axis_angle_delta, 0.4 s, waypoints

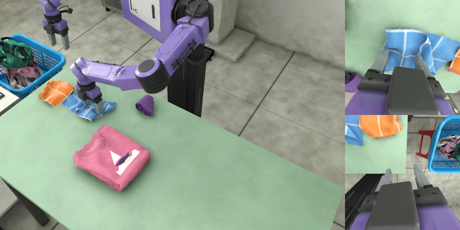R 392 -303 943, 9 2 -100, 42 -91 2, 60. L 445 12 823, 0 0 -100, 18 -98 0, 73. Base. Camera 802 919 1835, -43 -48 -76, -74 67 0

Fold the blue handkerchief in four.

right position: 0.0 0.0 0.0
left position: 0.1 0.0 -1.1; rotation: -0.42 -0.87 0.27 0.1
base: 0.0 0.0 0.0
